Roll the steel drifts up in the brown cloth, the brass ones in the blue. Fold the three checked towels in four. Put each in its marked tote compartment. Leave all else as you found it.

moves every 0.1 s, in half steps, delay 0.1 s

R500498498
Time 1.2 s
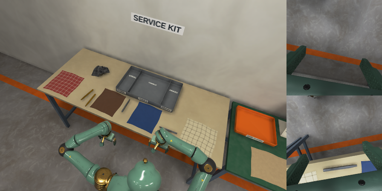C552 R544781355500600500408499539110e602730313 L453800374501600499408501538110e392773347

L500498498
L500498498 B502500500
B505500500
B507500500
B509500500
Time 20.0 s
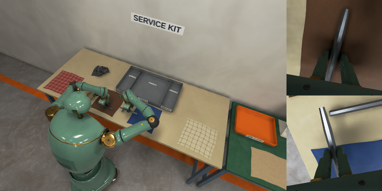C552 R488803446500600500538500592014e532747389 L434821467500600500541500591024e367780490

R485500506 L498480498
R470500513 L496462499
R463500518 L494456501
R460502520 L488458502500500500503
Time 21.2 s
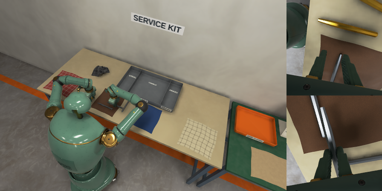C552 R455808463501600499540500592014e514746419 L403802472501600500539499592031e338766491

R425510537502502500500 L411470514e404472465
R428512535 L415472513
R443522525 L446482506
R465530515 L482494501
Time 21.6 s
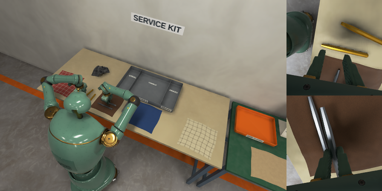C552 R439811471501600500541500591014e500748430 L385796475501600500538499592036e317762484

R487522506
hold
hold
hold
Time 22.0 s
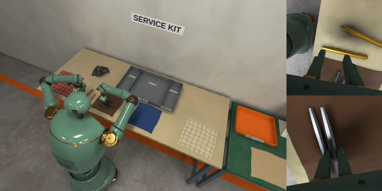C552 R436815473500600500541500591014e496751434 L384796475500600500538500592036e315762482

R500508500
R500520502
R500524502
R500520500500500500510
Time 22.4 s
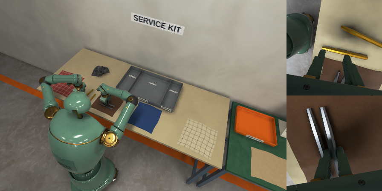C552 R436818473500600500541500591014e496752434 L384796475500600500538500592036e315762482

R500512498500500500508
R500504498
hold
hold
hold
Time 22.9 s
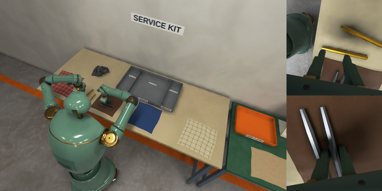C552 R437821473500600500541500591022e496754435 L384796475500600500538500592036e315762482

R500484500
R502470498
R502464498
R502466498500498500500
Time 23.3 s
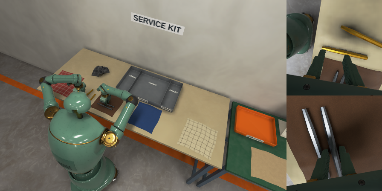C552 R437817473500600500541500591022e496752434 L384796475500600500538500592036e315762482

R514478498500486500500
R529492496500472500503
R537496496500464500500
R537496496500462500500
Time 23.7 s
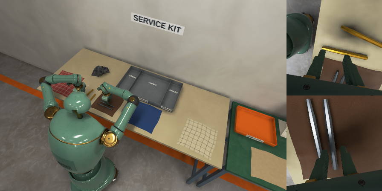C552 R441813473500600500527500596025e498749432 L384796475500600500538500592036e315762482

R537496496500464500500
R537498496498464500504
R535498497498464500500
R535496497500464500500
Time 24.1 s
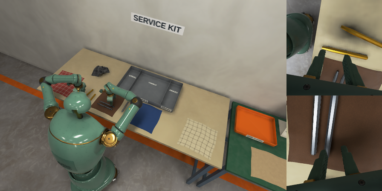C552 R449813472500600500499500600029e504748428 L384796475500600500538500592036e315762482

R537494496500464500500
R537496496500464500503
R535498497500464500500
R535496497500464500500
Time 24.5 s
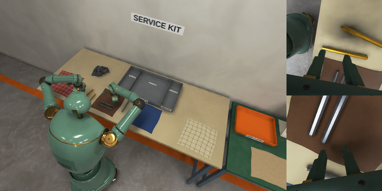C552 R457812472500600500472500596032e509747424 L384796475500600500538500592036e315762482

R535496495500464500500
R537496496500464500503
R537496496500464500500
R537496496500464500500
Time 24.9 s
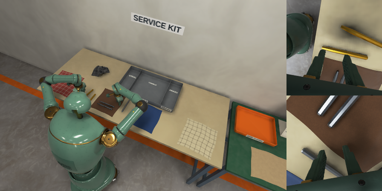C552 R465811471500600500447500585035e513746419 L384796475500600500538500592036e315762482

R535496495498464500500
R535496497498464498504
R537496498500464498500
R535498497500464500500
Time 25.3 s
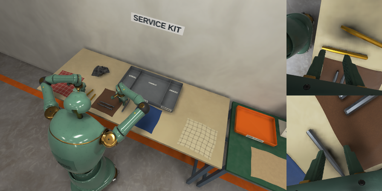C552 R473811470500600500425500567039e517746415 L384796475500600500538500592036e315762482

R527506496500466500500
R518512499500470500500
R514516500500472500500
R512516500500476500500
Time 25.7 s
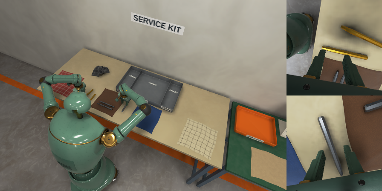C552 R479813470500600500411500546039e520746412 L384796475500600500538500592036e315762482

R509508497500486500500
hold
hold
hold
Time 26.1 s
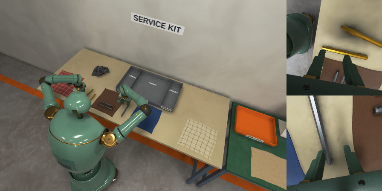C552 R480814470500600500407500538039e521747412 L384796475500600500538500592036e315762482

R500500500
R499500496
R500502472
R502504448500504500500
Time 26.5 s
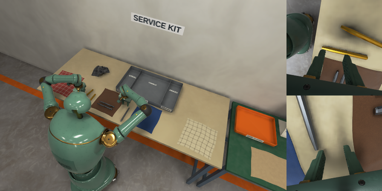C552 R480815469500600500408500538039e521747412 L384796475500600500538500592036e315762482

R504506436500506500500
R502506438500504500500
R500504462
hold
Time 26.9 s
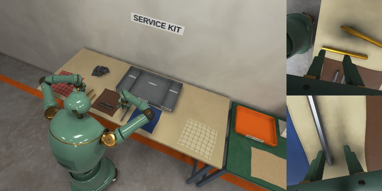C552 R480816457500600501409500541039e526748404 L384796475500600500538500592036e315762482

hold
hold
R498500461500502500508
R497502429
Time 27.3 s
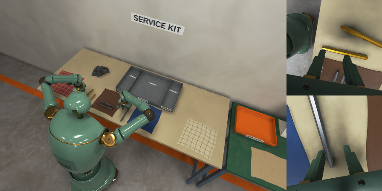C552 R480816456500600500409500541041e527748403 L384796475500600500538500592036e315762482

R499500445500502500500
hold
hold
hold
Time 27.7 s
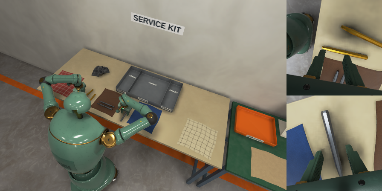C552 R480817447500600500409500542047e530749396 L384796475500600500538500592036e315762482

hold
hold
hold
R498508498500500500494
R498516498500500500488
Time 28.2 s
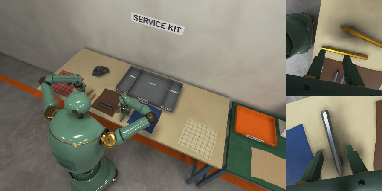C552 R480817447500600500409500542047e530749397 L384796475500600500538500592036e315762482

R500520500
R500518500
hold
R498502498
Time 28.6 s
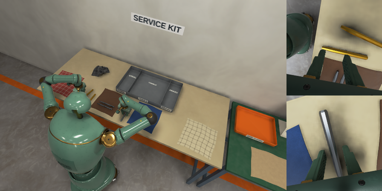C552 R480821447500600500409500542035e530751398 L384796475500600500538500592036e315762482

hold
R500500500500500500466
hold
hold
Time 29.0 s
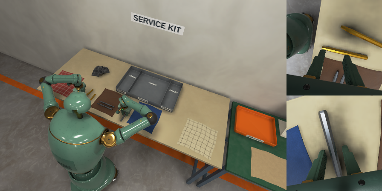C552 R480821447500600500409500542017e530751398 L384796475500600500538500592036e315762482

hold
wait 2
R498482500
R496464501
R493454503
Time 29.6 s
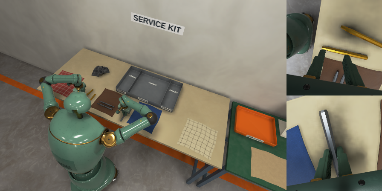C552 R480820447500600500409500542014e530750398 L385796475500600500538500592036e315762482

R491456507500502500500
R482474513500514500500
R472490522500528500500
R468498525500534500500e478492535
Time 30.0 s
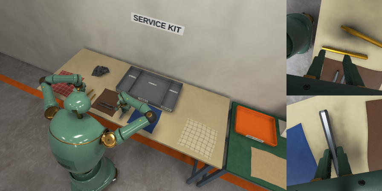C552 R478812449500600500411500546014e528746399 L384796475500600500538500592036e315762482

R468496525500536500500
R468496523502536500500
R468498523502536500500
R468498525500534500500
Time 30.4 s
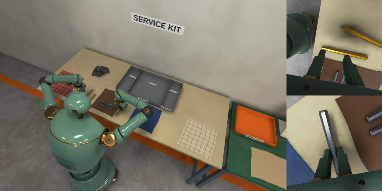C552 R471812454500600500427500568014e523745407 L384796475500600500538500592036e315762483

R466498525500534500500
R466496525502536500500
R468496523502536500500
R468498523500534500500
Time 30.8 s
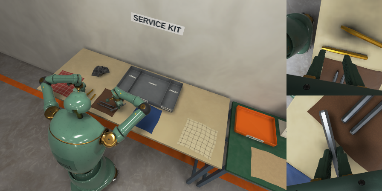C552 R463811460500600500448500585014e518746414 L384796475500600500538500592036e315762483

R466498525500534500500
R466496525502536500500
R468496525502536498500
R468496525502534500500
